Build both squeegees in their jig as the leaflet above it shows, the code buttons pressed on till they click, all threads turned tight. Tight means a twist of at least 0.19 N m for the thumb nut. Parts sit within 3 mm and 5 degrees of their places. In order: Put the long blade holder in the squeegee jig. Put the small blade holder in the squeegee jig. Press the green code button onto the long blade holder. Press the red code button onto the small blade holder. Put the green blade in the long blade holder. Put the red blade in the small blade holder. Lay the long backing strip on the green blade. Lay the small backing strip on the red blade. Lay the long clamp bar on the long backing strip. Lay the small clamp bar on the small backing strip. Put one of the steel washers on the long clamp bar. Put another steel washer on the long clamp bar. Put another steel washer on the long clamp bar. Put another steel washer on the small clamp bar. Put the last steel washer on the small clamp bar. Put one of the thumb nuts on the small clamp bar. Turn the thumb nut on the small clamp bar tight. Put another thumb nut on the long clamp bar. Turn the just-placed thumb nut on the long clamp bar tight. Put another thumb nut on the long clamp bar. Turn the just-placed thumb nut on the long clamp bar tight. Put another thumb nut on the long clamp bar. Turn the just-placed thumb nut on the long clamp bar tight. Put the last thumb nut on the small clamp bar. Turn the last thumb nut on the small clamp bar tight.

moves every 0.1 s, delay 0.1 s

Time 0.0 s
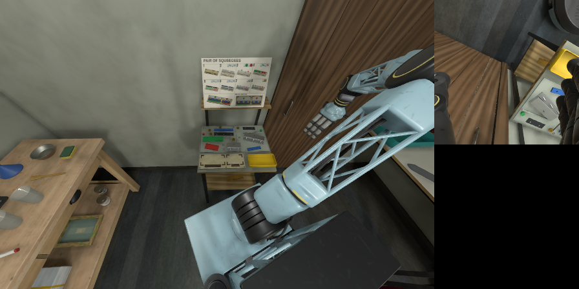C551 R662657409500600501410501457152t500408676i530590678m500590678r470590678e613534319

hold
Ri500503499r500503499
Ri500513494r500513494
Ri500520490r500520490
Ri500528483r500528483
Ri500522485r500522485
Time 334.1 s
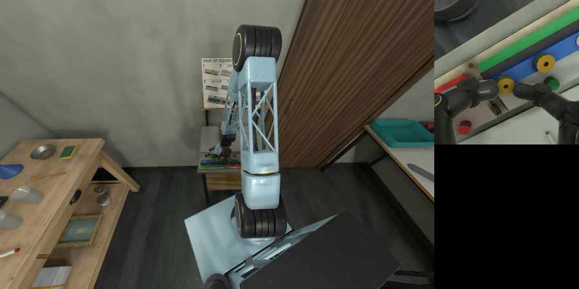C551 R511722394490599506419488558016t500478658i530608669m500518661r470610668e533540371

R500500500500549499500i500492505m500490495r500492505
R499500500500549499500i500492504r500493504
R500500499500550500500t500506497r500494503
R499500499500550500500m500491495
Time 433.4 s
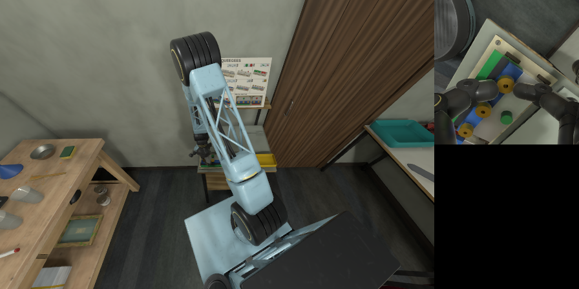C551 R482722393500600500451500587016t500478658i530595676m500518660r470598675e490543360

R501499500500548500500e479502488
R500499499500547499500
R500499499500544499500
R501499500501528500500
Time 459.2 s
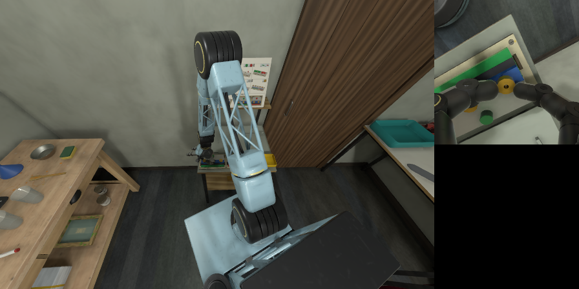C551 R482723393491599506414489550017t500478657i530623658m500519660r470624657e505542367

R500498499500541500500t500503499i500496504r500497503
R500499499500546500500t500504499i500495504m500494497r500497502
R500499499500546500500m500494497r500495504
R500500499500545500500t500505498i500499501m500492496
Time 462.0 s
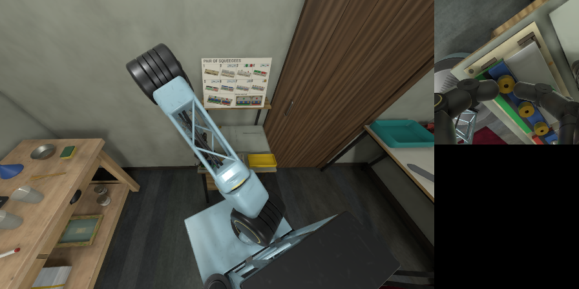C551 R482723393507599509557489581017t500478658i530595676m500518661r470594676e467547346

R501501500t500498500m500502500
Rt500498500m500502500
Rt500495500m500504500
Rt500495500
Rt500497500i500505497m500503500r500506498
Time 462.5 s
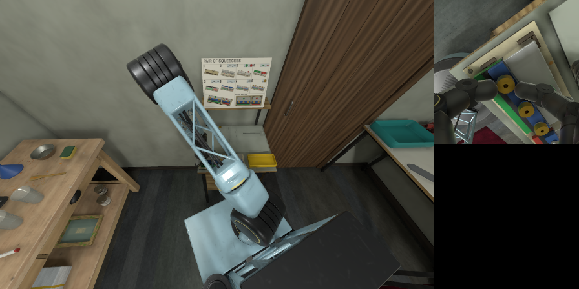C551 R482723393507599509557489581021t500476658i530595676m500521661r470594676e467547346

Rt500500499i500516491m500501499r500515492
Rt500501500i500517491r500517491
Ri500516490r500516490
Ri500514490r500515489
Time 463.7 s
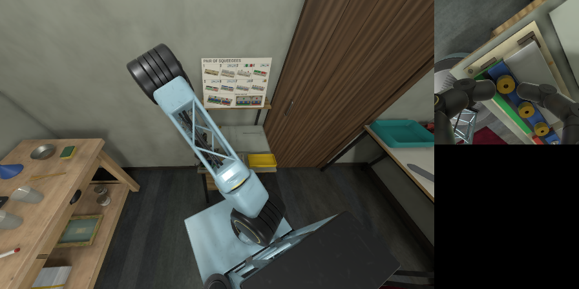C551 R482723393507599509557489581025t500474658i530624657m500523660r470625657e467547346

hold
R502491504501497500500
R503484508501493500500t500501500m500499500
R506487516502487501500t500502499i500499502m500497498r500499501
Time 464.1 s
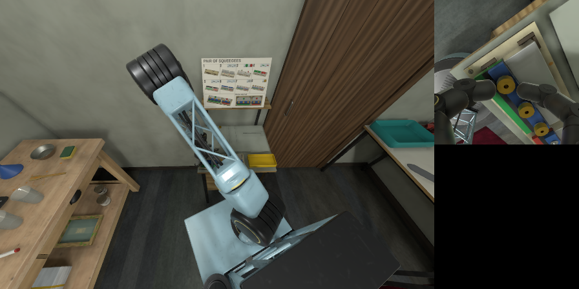C551 R482722393507599510556488582025t500474658i530624657m500523660r470625657e467546345

R509496524503482501500t500501500i500501500m500499500r500500499
R512501530503479500500
R512501531504477500500
R511501531505476500500r500503497
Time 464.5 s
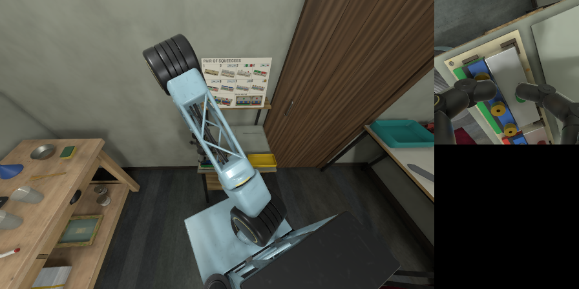C551 R485719400504599513539486591023t500476658i530625657m500522660r470623659e478543351

R513502533505476499500r500503497
R513502536505475499500r500503497
R513502538507473498500
R516502541508470498500r500503497
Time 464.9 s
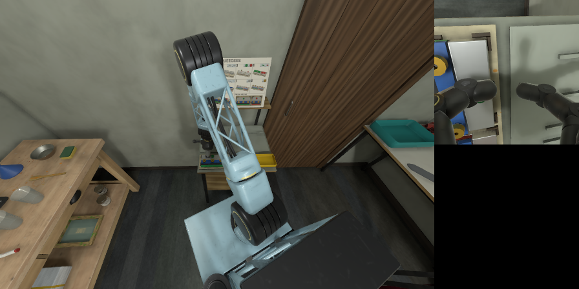C551 R490720416499598521501479598023t500475658i530624658m500522660r470619662e494543363

R518503545509467497500r500503497
R519503549510465495500r500503497
R520503551511464494500r500504497
R520503552512464493500r500505496
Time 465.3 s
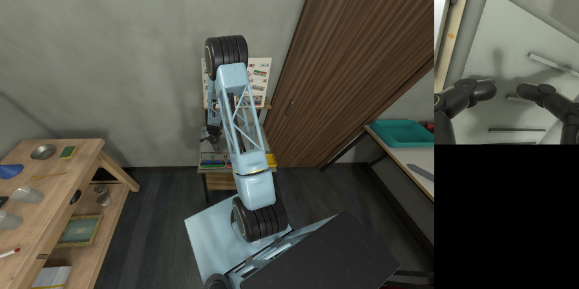C551 R497721434493595531456470585023t500475658i530624658m500522660r470616664e513547374

R520503552513465492500
R520503552514465491500r500505496
R519504551514465490500r500504496
R520504551514466489500
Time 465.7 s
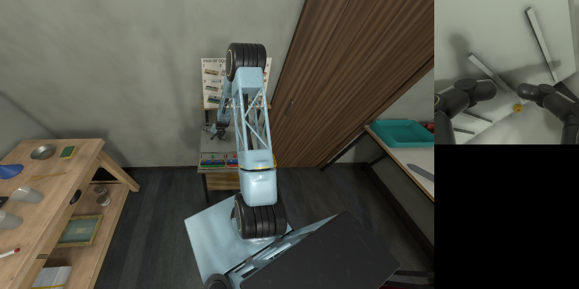C551 R503722453487591540421466552023t500475658i530624658m500522660r470621661e530555383

R519503550515468489500r500504496e540525515
R518503545514471489500r500503497
R514503534512478491500
R508502523509485494500
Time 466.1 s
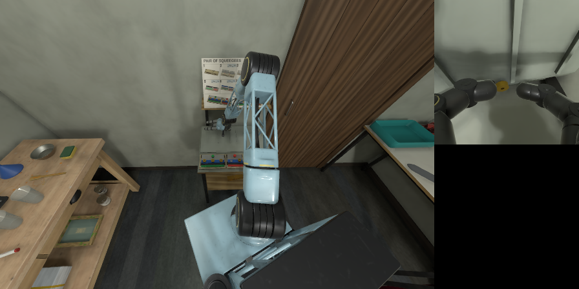C551 R512723476480584550403478498023t500475658i530624658m500522660r470621661e545564389

R503501511r500503497
hold
R500500500500500500500r500503497
Rr500503497
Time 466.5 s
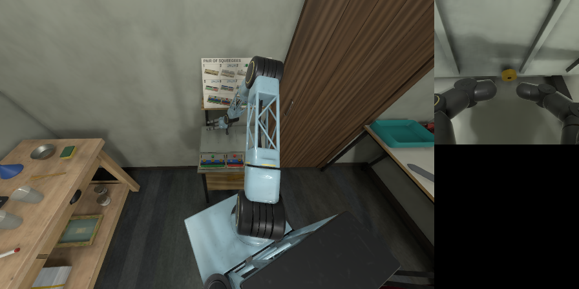C551 R514724483477581553403484483023t500475658i530624658m500522660r470619662e549568390

Rr500506494
R499502501
R495509506
R491515511
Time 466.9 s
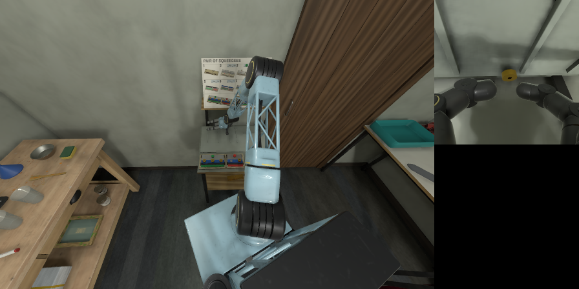C551 R514724483477582553403484483023t500475658i530624658m500522660r470618663e549568391

R491517513
R494514510
R498508505
hold
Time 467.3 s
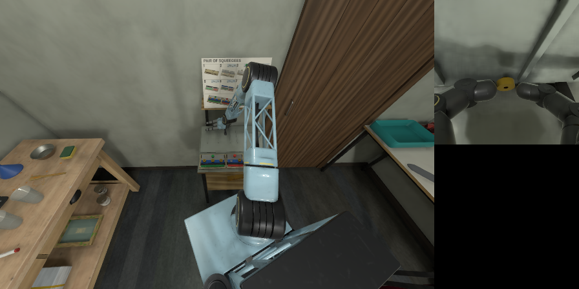C551 R511730487477582553403484483023t500475658i530624658m500522660r470619662e547574394

hold
Rt500504500m500498501
Rt500505500m500496501
hold
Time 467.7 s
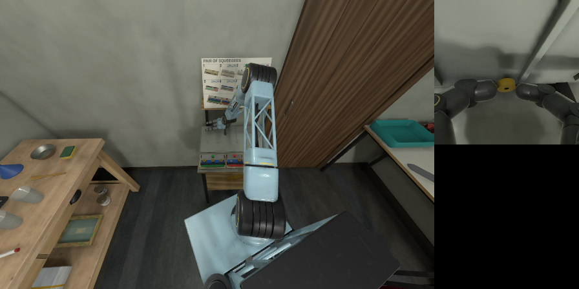C551 R510730488477582553403484483020t500477658i530624658m500521659r470619662e547575394

Rt500499500m500501501
Rt500501498i500499500m500498499r500505496
Rt500503497i500496504m500494497r500501499
Rt500505497i500492507m500492497r500496503
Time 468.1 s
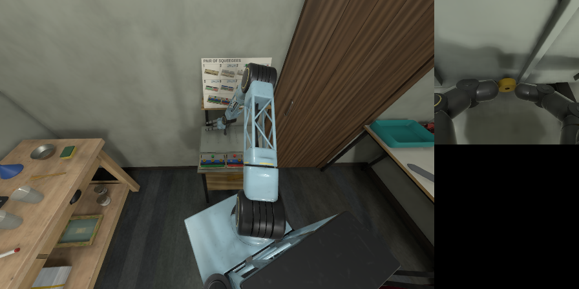C551 R510730488477582553403484483018t500478658i530622660m500520658r470620661e547575394

Ri500492507r500492506
R501499500i500491507m500492497r500493505
R501495500i500490507r500497502
R502491499t500505498i500491507r500499500
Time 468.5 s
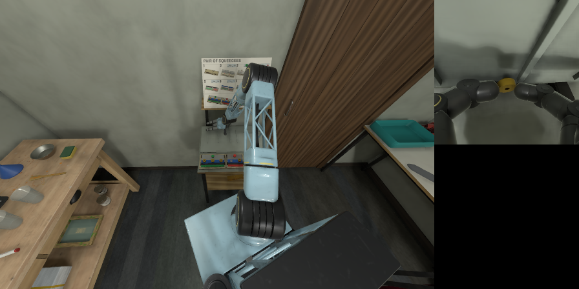C551 R510730488477582553403483483017t500479657i530618663m500519659r470609669e547575394

R502488496m500491496
R503487493
R503484492t500504499m500492497r500504497
R503488492t500502499m500495498
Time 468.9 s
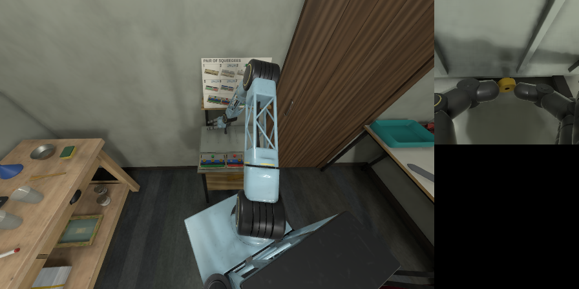C551 R511725486477582553403484483017t500479657i530607671m500519659r470602674e548571392

R502493497t500502500i500502498m500496499r500507495
R500499499i500503498r500509494
Ri500504497
Rt500503499r500509494
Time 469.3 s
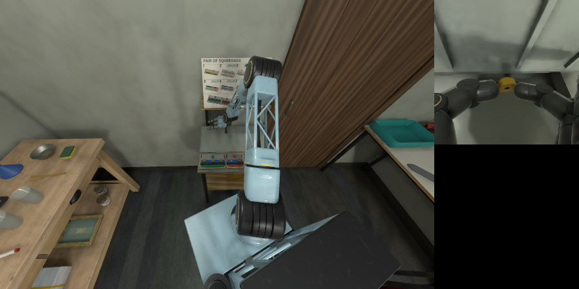C551 R512723484477582553403484483017t500479658i530607671m500519660r470604673e548568390

hold
R501500497500501500500
R504499486499505500500
R506498472498509501500i500505496m500495497
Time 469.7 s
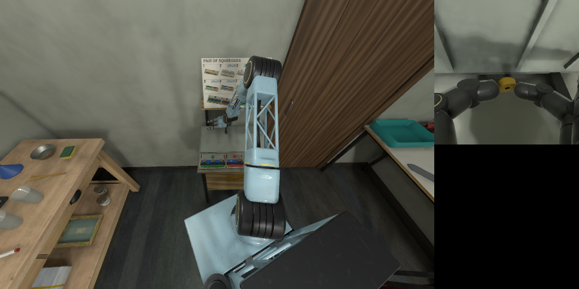C551 R512723484477582553403484483017t500479658i530607671m500519660r470608670e547567390

R509497456496515501500m500494497
R513498444495520501500t500503499i500504497m500493496r500502499e454472483
R514497438496523500500t500504499i500503498m500492496r500501499e449473480
R515497436497524500500i500503498m500491495r500499500e450476479
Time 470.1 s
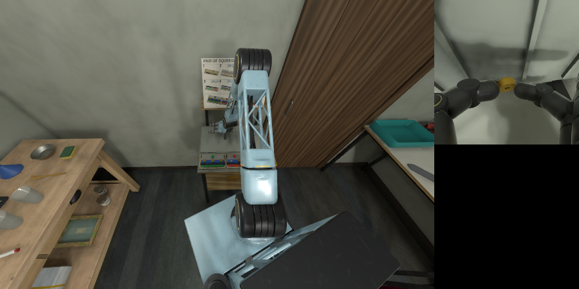C551 R517722464488584553402481507017t500479658i530606672m500519660r470609669e535559385

R515497436497524500500t500505498i500503498e452481479
R515498436498524499500t500506497m500490494r500495503e455484480
R514498436499524499500i500502498r500493504
R515498435500524499500m500489494r500493504
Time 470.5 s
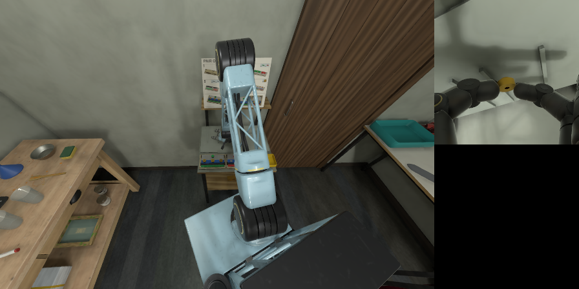C551 R523721442502585552409481536017t500479658i530606672m500519660r470607670e519550378

R515498436501524499500
R515499436502524499500r500496502
R514499437503523499500e473501491
R513499442504521499500e477503495
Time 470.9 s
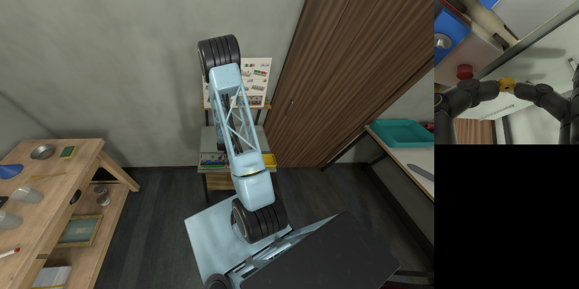C551 R530720412521584550428479566017t500479658i530602674m500519660r470600674e506547372

R511499454503517499500r500498501e481505497
R507500469502512499500e485505498
R504500485501506499500e491504499
R501500495e495502499
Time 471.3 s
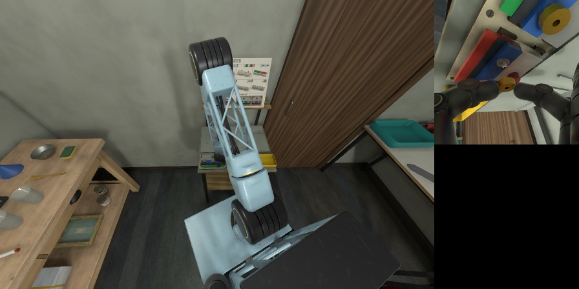C551 R535719395532582548444475579017t500479658i530602674m500519660r470598675e500548370

Rt500505498i500506496m500491495r500499500e498501499
Rt500503499m500493497
R498501500t500502499i500508495m500494497r500500499
R492504498i500508495r500503498
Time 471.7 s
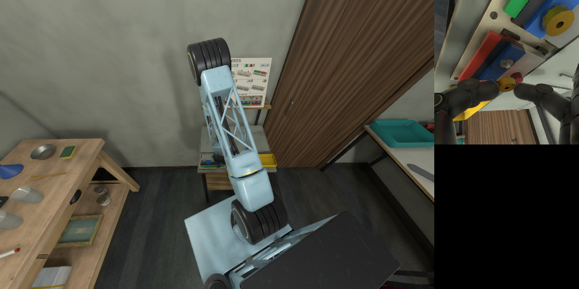C551 R534719395532582548444476579017t500479658i530602674m500519660r470596676e499548370

R487507497i500508495r500504498
R491507499r500504498
R498505502
R502503502500503500500t500503499r500502499
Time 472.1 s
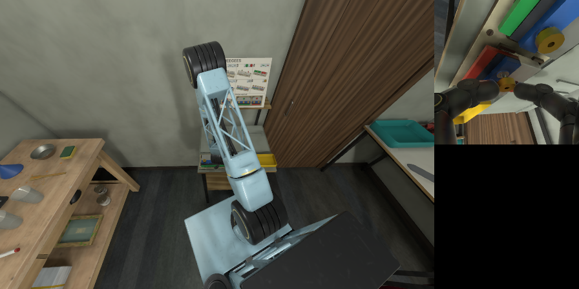C551 R531722395533581548444476579017t500479658i530610669m500519660r470600673e495551371

R501503501500505500500
R499502500500509500500m500493496r500498501
R500502500500513500500m500495497r500499501
R499502501500515500500
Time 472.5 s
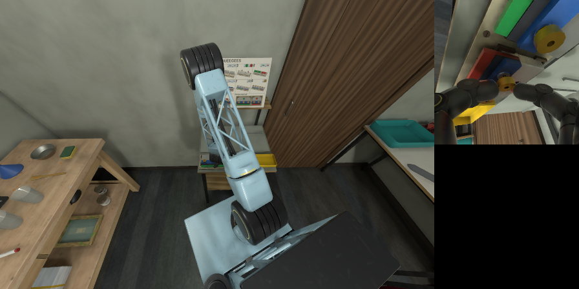C551 R532723395536582546450476583016t500478658i530610669m500518659r470601673e493552370

R499502501499515500500t500504498m500494497r500499501
R499502501499510500500i500499501m500493497r500497501
R499501500t500505498i500498501m500492497r500496502
R499501500500500499500t500506498m500491497r500496501
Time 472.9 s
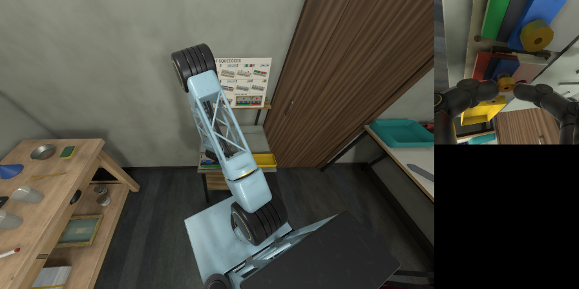C551 R531723395544582537467476591016t500478658i530610669m500518658r470598675e487552367

Ri500499501m500490496r500497501e502502502
Ri500496502
Rt500506497
Rt500504498i500499501m500493497
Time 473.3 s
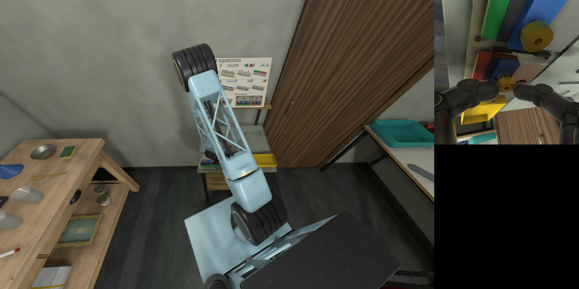C551 R531723395544581538466476591016t500479658i530606671m500518659r470595676e488552367

Rt500501499i500503498m500498499
Rt500499500i500503498m500501500
hold
Rt500499500i500505497m500501500
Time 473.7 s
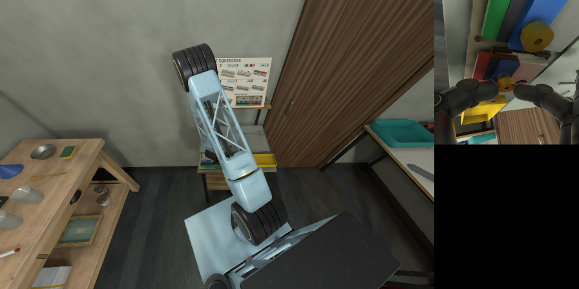C551 R531723395544581538466476591018t500478658i530604673m500519659r470595676e488552367

Rt500499500i500506496m500502500
Rt500498500m500502500
Rt500498500i500503498m500502500
R500500500500499501500t500498500m500501500
R501499500497493505500
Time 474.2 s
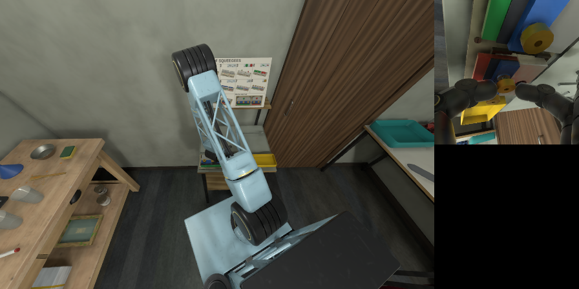C551 R531723395544581538466476591021t500476658i530606672m500521659r470595676e488552367

R502499500494488509500
R503498500492485511500i500504497r500504498
R502498500491485511500i500505496m500500501r500511495
R501498500491485510500i500510493m500501501r500520489e553484504
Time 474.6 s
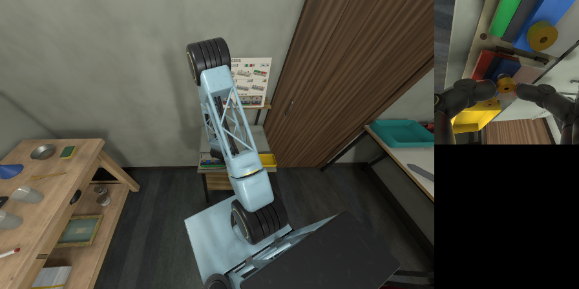C551 R531723395531588537456479587023t500475658i530607671m500521659r470596676e501547370

R501499500491485510500r500519488
R502499500490484510500t500501500i500516488r500516489
R502498500489483510500i500510491r500511492
R502498501487483510500i500508493r500507494
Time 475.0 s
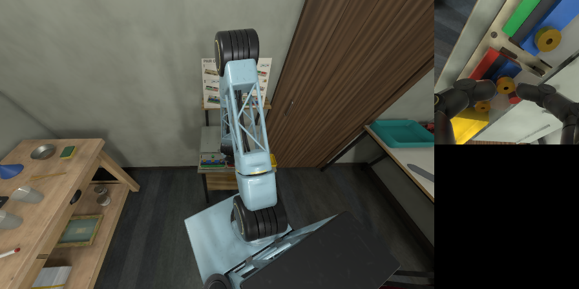C551 R531723395512595530440483578024t500475658i530616665m500522659r470617663e521542371

R501499501486481510500
R501499502486480509500r500503497
R502498501489479506500i500505496r500505496
R501499501494480503500i500505496
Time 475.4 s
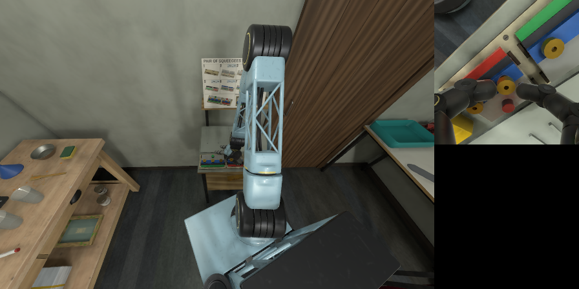C551 R530723395495599513423488563023t500475658i530620661m500522659r470621661e542540371

R500500500498487502500r500503497
hold
hold
hold
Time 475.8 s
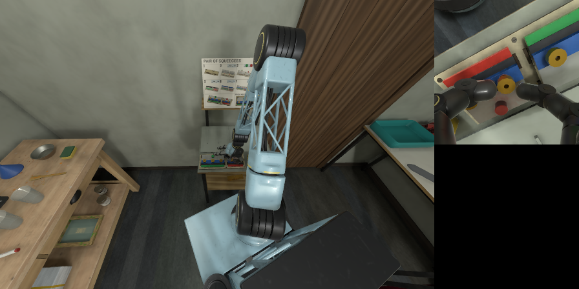C551 R530723395490599506413488547023t500475658i530623658m500522660r470625657e549541371

R499500499t500502500m500499501
Rt500505500m500496501
hold
Rt500504500m500495500
